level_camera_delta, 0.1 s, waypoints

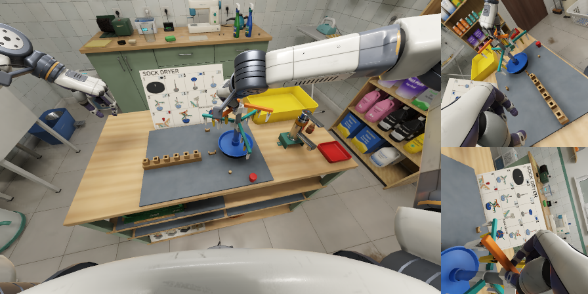R 44 324 442, 31 89 33, -69 -2 73, 0, tips 15 37 124, 16 58 125, 6 45 63, -10 43 56, -22 42 51. L -381 314 397, 0 100 0, -98 0 -20, 14, tips 15 -26 124, 15 -67 125, 6 -43 74, -10 -41 66, -21 -39 60. Camera 596, 0 78 63, 100 0 0

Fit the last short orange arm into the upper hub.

R500500500500500500506t500494500i500505500m500500500r500499500l500500500 L500500500500500500501t500500500i500500500m500500500r500500499l500500499
